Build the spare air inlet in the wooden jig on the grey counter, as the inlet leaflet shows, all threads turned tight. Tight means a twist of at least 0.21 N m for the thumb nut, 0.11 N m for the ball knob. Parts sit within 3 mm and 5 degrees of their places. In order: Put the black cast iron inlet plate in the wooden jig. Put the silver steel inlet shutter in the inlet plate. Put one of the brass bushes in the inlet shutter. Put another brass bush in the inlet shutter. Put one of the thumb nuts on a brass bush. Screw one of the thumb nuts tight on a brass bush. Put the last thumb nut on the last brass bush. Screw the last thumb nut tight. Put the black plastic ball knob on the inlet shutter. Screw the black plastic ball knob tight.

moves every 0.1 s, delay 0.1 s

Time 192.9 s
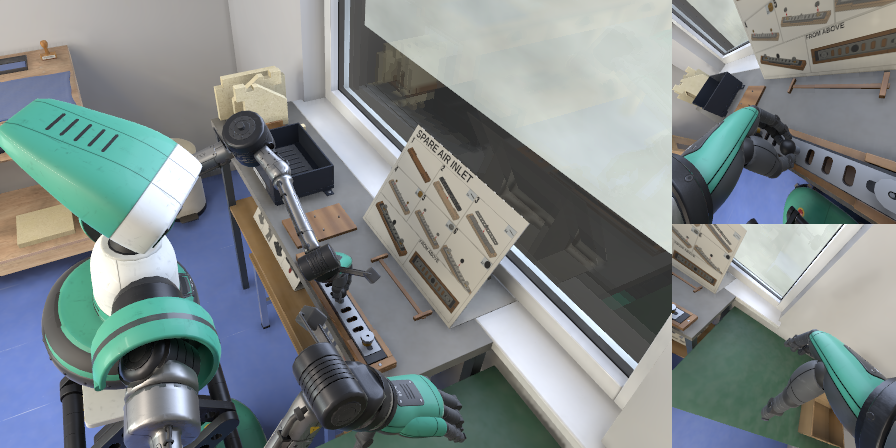C541 R517658336500600500592500538096t515488623i521606624m504606625r487607622l472604602e449676303 L499727452499600501473500404020t515470624i524435625m506436625r490460565l479461558e450653497

L500499500499506500500r500500497l501500498
L499499500499517500500l500500498
L499500501500532500500i499507498r500500497l500500498e488490520
L500500501500546500500
L500500501500554500500t501490497m500505498r500499497l500499498e476491539
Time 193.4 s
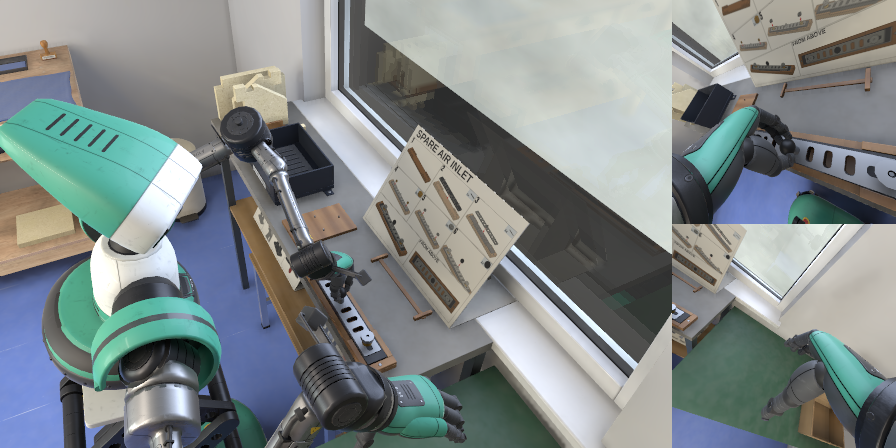C541 R517658336500600500592500538096t515488623i521606624m504606625r487607622l472604602e449677303 L499727452500600500452500412020t515470625i524435626m506435625r490460560l479460554e448652501

L499500500500558500500t501488496i499507498l500499498
L499500500500559500500t501487496i499508498m500506498r500499498e469501544
L499500501500559500500r500499498l500499499
L499500501500556500500l500499499
L499500501500551500500r500499499e476507526
